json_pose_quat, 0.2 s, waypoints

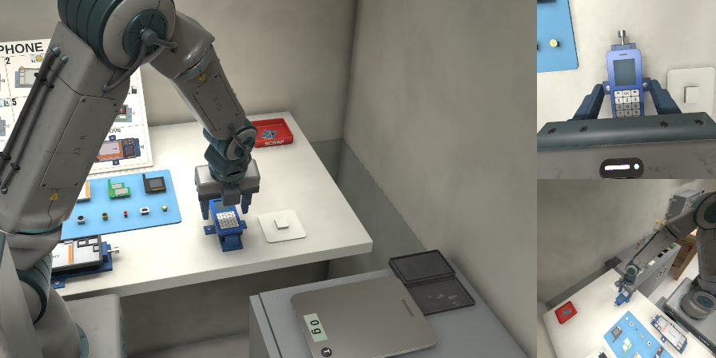R 327 -339 48, 32 0 -95, 2 -100 0, 66. Base. Camera -543 -192 725, 80 -21 -57, -25 -97 2
{"arm": {"position": [0.327, -0.339, 0.048], "rotation": [0.000, 0.987, 0.010, 0.163], "gripper": 0.066}, "base": [0.000, 0.000, 0.000]}

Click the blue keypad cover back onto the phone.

{"arm": {"position": [0.326, -0.339, 0.059], "rotation": [-0.006, 0.987, 0.008, 0.160]}, "base": [0.000, 0.000, 0.001]}
